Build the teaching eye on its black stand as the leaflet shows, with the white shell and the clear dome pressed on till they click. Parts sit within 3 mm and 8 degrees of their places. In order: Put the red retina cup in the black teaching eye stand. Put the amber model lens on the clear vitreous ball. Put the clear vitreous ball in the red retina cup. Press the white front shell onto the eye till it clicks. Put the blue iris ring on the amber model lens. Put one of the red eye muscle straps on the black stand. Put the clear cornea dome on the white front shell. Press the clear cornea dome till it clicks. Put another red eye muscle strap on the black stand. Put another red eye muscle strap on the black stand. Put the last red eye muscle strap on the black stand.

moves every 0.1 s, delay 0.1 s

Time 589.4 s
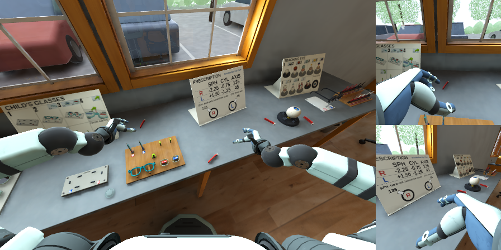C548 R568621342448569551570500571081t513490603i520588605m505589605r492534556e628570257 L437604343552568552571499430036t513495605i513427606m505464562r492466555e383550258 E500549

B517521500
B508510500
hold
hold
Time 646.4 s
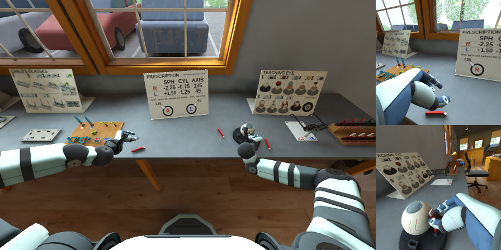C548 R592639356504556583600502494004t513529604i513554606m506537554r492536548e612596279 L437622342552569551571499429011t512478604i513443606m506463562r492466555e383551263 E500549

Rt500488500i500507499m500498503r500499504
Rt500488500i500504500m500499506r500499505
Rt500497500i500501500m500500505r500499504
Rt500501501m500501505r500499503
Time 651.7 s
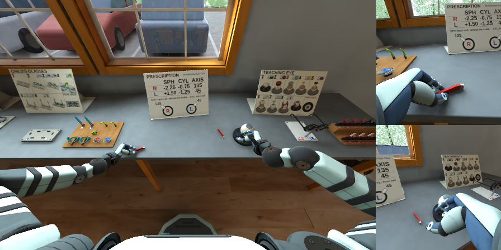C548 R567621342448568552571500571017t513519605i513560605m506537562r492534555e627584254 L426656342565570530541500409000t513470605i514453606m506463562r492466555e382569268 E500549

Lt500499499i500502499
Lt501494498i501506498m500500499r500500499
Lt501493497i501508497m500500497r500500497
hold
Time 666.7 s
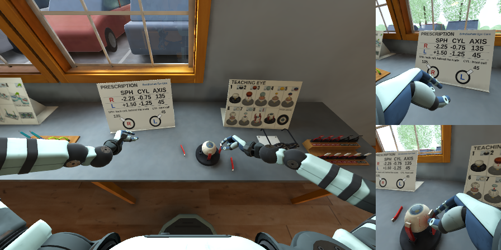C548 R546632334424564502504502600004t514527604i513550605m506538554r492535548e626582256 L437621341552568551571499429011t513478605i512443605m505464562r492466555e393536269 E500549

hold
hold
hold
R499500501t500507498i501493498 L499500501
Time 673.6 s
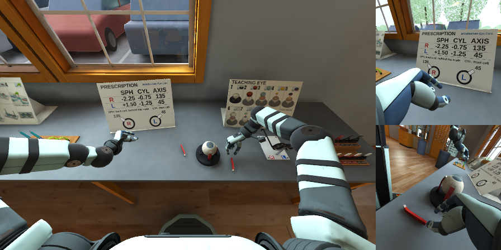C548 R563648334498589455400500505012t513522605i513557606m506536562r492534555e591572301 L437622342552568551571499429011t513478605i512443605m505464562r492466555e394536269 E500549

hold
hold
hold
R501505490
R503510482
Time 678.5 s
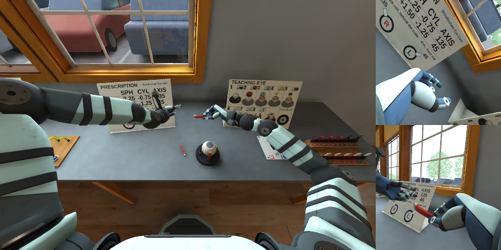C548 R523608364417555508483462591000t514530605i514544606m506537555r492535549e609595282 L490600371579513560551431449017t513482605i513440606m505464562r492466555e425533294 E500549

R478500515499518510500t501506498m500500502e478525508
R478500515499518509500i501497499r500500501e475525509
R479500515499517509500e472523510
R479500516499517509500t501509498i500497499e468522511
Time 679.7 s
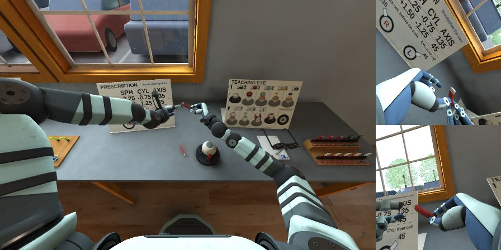C548 R507608378418536545533466588000t514530605i514544606m506537557r492535550e591611288 L489600371579513560551431449017t513482605i513440606m505464562r492466555e425533294 E500549

hold
L500499498
hold
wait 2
L506501504498495498500t500498500i500502500
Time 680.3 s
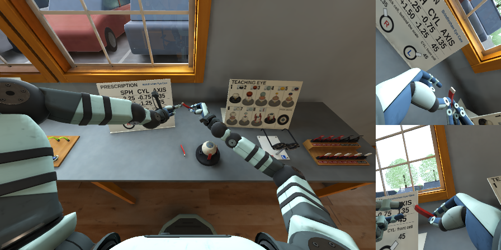C548 R507608378418536545533466588000t514530605i514544606m506537557r492535550e591611288 L489600371579513560551431449017t513482605i513440606m505464562r492466555e425533294 E500549

L513502509495490497500t500493499i500506499m500500499r500500499
R501499499 L517502511496492498500t500498500i500502500m500499500r500500501
L516502510t500497500i500503500
L509501506t500501500i500500501m500500501r500500501
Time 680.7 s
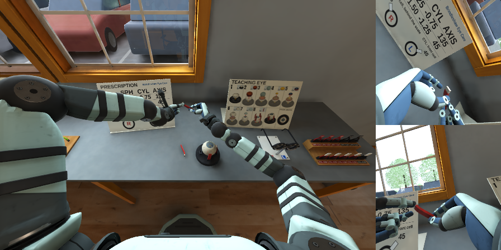C548 R507608378418536545533466588000t514530605i514544606m506537557r492535550e591611288 L494601375573514567553427457012t513478604i513443605m505464562r492466555e432533297 E500549

Li500501500
hold
Li500500499
Lt500499500i500503500
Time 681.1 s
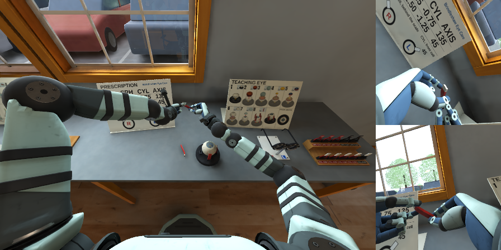C548 R507608378418536545533466588000t514530605i514544606m506537557r492535550e591611288 L496602377573514567553427457012t513479604i513444605m505464563r492466556e435534298 E500549

Lt500496500i500505500
Li500504500
Lt500496500i500505500
Lt500496500i500505500
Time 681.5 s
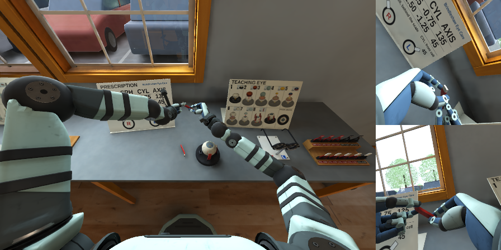C548 R507608378418536545533466588000t514530605i514544606m506537557r492535550e591611287 L496602377573514567553427457007t513475604i513447605m505464563r492466556e434534298 E500549

Li500505500
Lt500501500i500502499
Lt500496499i501505498m500500499r500500499
Lt500493498i501507497m500500497r500500497
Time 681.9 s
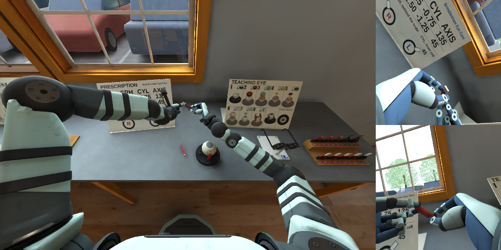C548 R507608378418536545533466588000t514530605i514544606m506537557r492535550e591611288 L496602377573514567553427457005t513475605i513450606m505464563r492466556e434534298 E500549

Lt501492498i501506498
Lm500500497
Lm500500497r500500498
Lr500500498
Rt500504499i500496499 Lm500500497r500500498
Rt500501500i500499500
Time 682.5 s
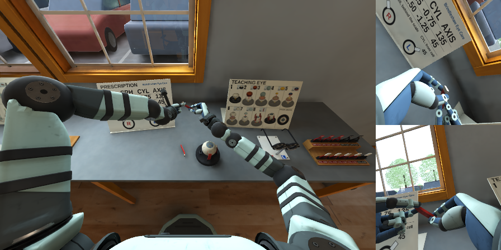C548 R507608378418536545533466588000t514530605i514544606m506537557r492535550e591611288 L496602377573514567553427457004t513474604i513451605m505463558r492466551e434534298 E500549

Rt500499500i500501500 Lm500500497r500500498
hold
Ri500501500
Rt500500499i500503501
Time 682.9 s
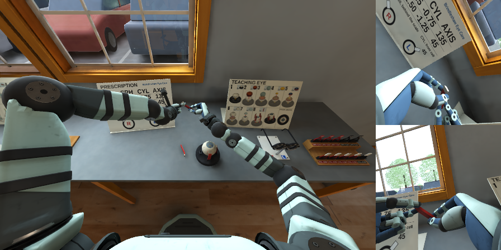C548 R507608378418536545533466588000t514528605i514543605m506537557r492535550e591611288 L496602377573514567553427457004t513474604i513451605m505463555r492466550e434534298 E500549

Rt500498500i499506501 Lm500499499r500499499
Rt500494499i499512499m500500502r500500502
Rt499491500i498513499m500500503r500499503
Rt499493500i499510499m500499504r500499504
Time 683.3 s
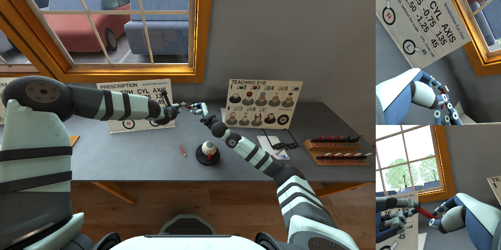C548 R507608378418536545533466588006t514525604i514549606m506537558r492535551e591611288 L496602377573514567553427457004t513474604i513451605m505462554r492465549e434534298 E500549

Rt499497500i499505500
Rt500501500m499500502r500500502
Rt500502500
hold
Rm500500501
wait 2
R514494491 L495499494
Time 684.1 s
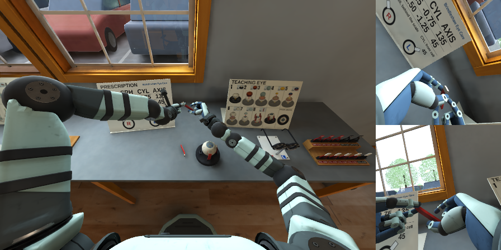C548 R507608378418536545533466588013t513522605i513557606m505537562r492534555e591611288 L496602377573514567553427457004t513474604i513451605m505462554r492465549e434534298 E500549

R529489483499500500500 L490498490500501501500
R538494476496504499500 L486497484502504503500
R539502474492507498500 L486497480504508505500
R539509473490509497500e532481478 L484498478506511508500
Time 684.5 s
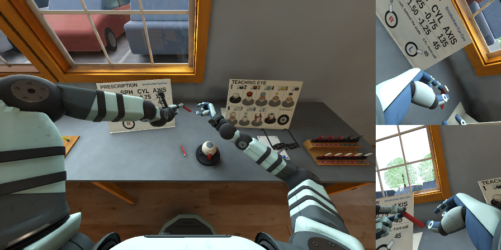C548 R517606372419537546535468588012t513522605i513557606m505536562r492534555e601608282 L492601373574515565554428455004t513474604i513451605m505462554r492465549e430532295 E500549

R539511474489510497500e530480477 L482499478507513510500
R539512475489511497500 L483499477506514510500
R540513474489511497500 L483500476506515510500
R539513474488511497500 L486500477507515510500t502492498r500499500
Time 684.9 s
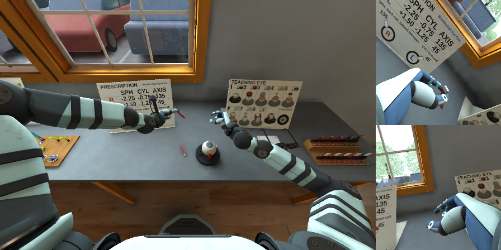C548 R535611361428548551547480586012t513522605i513557606m505536562r492534555e614600272 L486601364583520553553440440004t513474604i513451605m505462554r492465549e420530290 E500549

R539512474488511497500 L488501478507515511500
R540511475489511497500 L492502480507514511500
R541513475488510497500 L496504481507514511500
R540513475488510497500 L502507480507515510500
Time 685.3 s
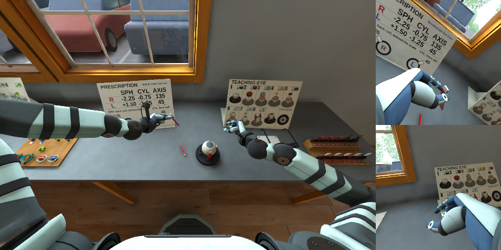C548 R552616351439559553560492579012t513522605i513557606m505536562r492534555e623589262 L481602354588529537547455424004t514473604i513451605m505462554r492464548e410531284 E500549

R537512476489510497500 L509510479507515510500
R523507485493507498500 L518515480507515510500
R509502494 L526519482507515511500
L531522484507514511500
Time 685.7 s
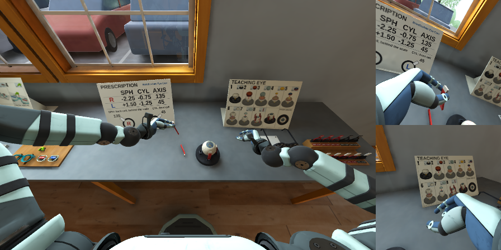C548 R567621342448568551570500571012t513522605i513557606m505536562r492534555e627581255 L485606346590539521534469411004t514473604i513451605m505462554r492464548e409533285 E500549

L534522485507514510500
L536522485506515510500
L535521485507514510500
L535523484507514510500
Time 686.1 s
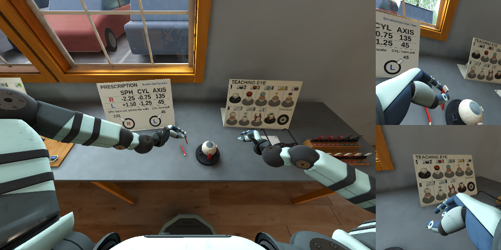C548 R568621342448569551570501571012t513522605i513557606m505536562r492534555e627581255 L499616339585551507518482403004t514473604i513451605m505462554r492464548e419536294 E500549

L534523487506513509500
L527524495504509507500
L518524502503505503500
L509516503
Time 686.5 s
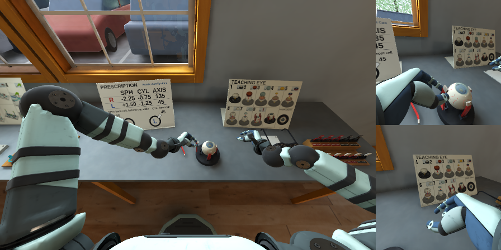C548 R567621342448569551570500571012t513522605i513557606m505536562r492534555e626581255 L513627334578562497502492400004t514473604i513451605m505462554r492464548e433541302 E500549

L501505500500500500500
L499499499
R499499498 L499499498
L500500499501500500500t500493498
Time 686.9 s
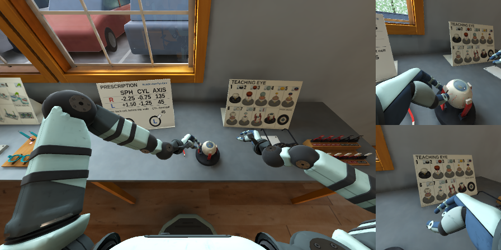C548 R567621342448569551570500571012t513522605i513557606m505536562r492534555e627581255 L515631335578563496501493400004t514473604i513451605m505462554r492464548e436545304 E500549

L504504501504502501500
L507508503507503503500
L506508503506502502500
L503506502
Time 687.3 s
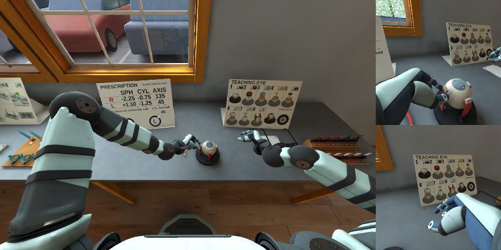C548 R567622342448569551570500571012t513522605i513557606m505536562r492534555e626581255 L517633336576565498498498400004t513473604i513451605m505462554r492464548e438547305 E500549

L501505501
L501505501
L500507499
L499509498
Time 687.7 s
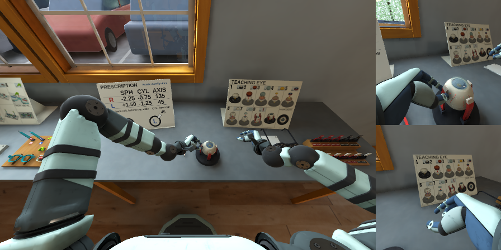C548 R567622342448569551570500571012t513522605i513557606m505536562r492534555e626581255 L519636337576565499498501400004t513473604i513451605m505462554r492464548e440550306 E500549

L498506498
hold
hold
Lt499497499i500503499
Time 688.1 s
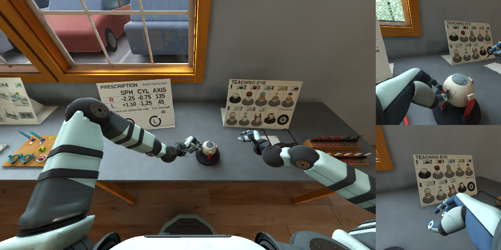C548 R567621342448569551570500571012t513522605i513557606m505536562r492534555e626581255 L518638337576565499498501400004t514473604i513451605m505462554r492464548e440552307 E500549

Lt499500500i500501500
Lt500501500i500499500
hold
Lt500501500i500499500
Lt500501500i500498500
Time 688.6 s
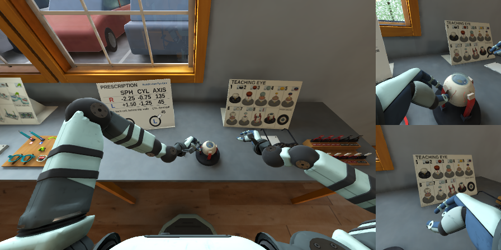C548 R567622342448569551570500571012t513522605i513557606m505536562r492534555e626581255 L518638337576565499498501400006t513475604i513449605m505462554r492464548e440552307 E500549

Lt500505500i499494500
Lt499506500i499490500m500502503r500501503
Lm500501503r500501504
Lt500502500i500496500m500502504r500501505
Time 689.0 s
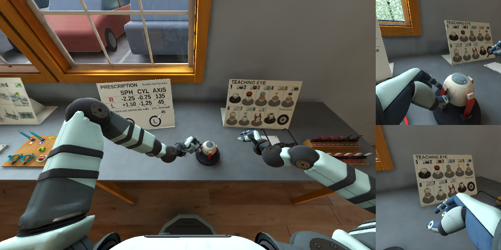C548 R567622342448569551570500571012t513522605i513557606m505536562r492534555e626581255 L518638337576565499498501400012t513478604i513444605m505463554r492465549e440552307 E500549

Lm500500505r500501504
Li500501500m500500505
Lm500500502
Lm500500502r500500501
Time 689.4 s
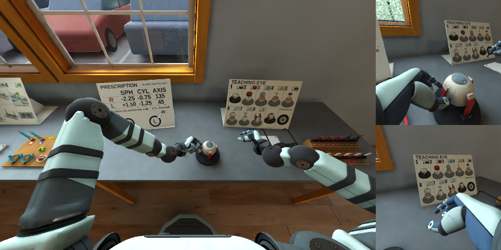C548 R567622342448569551570500571012t513522605i513557606m505536562r492534555e626581255 L518638337576565499498501400015t513480604i513440605m505464560r492466554e440552307 E500549

Lm500499501
hold
Lm500499501
L495494499
L488485500
L483477500
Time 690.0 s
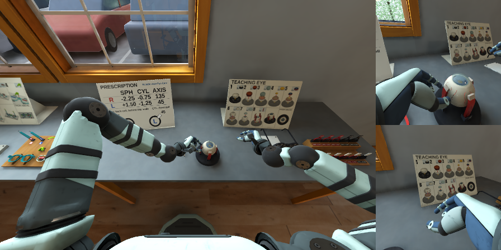C548 R567622342448569551570501571012t513522605i513557606m505536562r492534555e626581255 L517637337576565499498501400016t513480604i513441605m505463562r492466555e439552307 E500549

L483471499
L484475501500503500500t500499500i500501500
L486488506500509501500t500495499i501505499m500500499r500500499
L486501510500515501500t500499500i500501500m500500501r499500500
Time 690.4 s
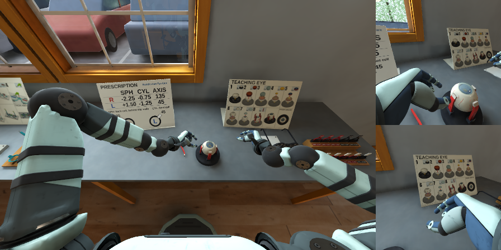C548 R567621342448569551570500571012t513522605i513557606m505536562r492534555e626581255 L511627338576565497495501400015t513480604i513441605m505463562r492466555e433542302 E500549

L484511512501517501500t500498500i500502500m500501500
L483515512501518501500t500495499i500505499m500500498r500500498
L484516512501518501500t499500500i500501500m500499500r501500500
L484516511500518501500t500502500i500498500m500500501
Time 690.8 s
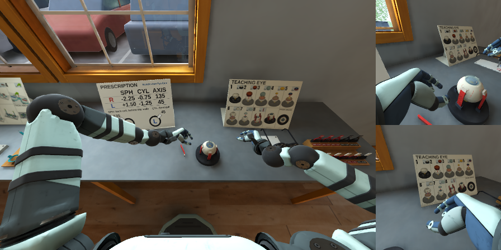C548 R567622342448569551570500571012t513522605i513557606m505536562r492534555e627581255 L505632342572567479470501405008t513476604i513445605m505464561r491466554e428547302 E500549

L484516511500518501500
L485515511501518501500r500500501
L485516511501518501500
L485516511500517501500
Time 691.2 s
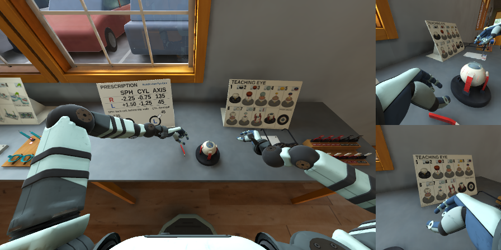C548 R567621342448569551570500571012t513522605i513557606m505536562r492534555e627581255 L498639347563568461446502416013t513479604i513442605m505464563r492466555e428556305 E500549

L485516511500517501500
L486515511501518501500
L486515511501518501500
L488512508500513501500
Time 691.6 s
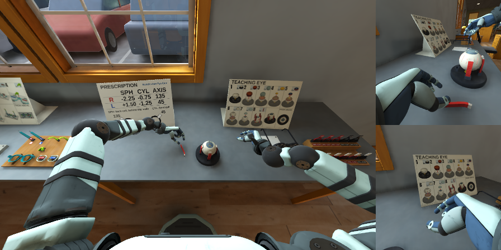C548 R568621342448569551570500571012t513522605i513557606m505536562r492534555e627581255 L491646352549569447426501433013t513479604i513442605m505464563r492466556e430572307 E500549

L493506503500506501500
hold
L499499498
L499499498
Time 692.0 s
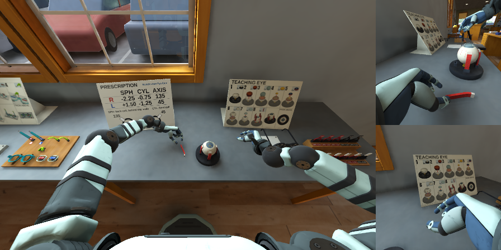C548 R567621342448569551570500571012t513522605i513557606m505536562r492534555e627581255 L489648353544569443421500439013t513479604i513442605m505464563r492466556e433583307 E500549

L501501495
L506505488
L508509484
L508510484501499500500
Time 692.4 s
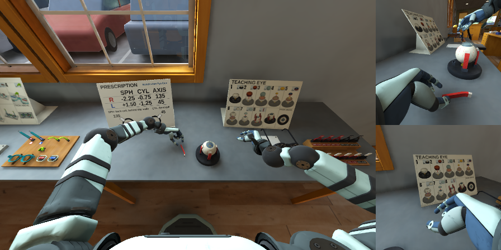C548 R568622342448569551570500571012t513522605i513557606m505536562r492534555e627581255 L491650350544569443421500439013t513479604i513442605m505464563r492466556e433582307 E500549

L505510488
L502510493
L500509497
hold
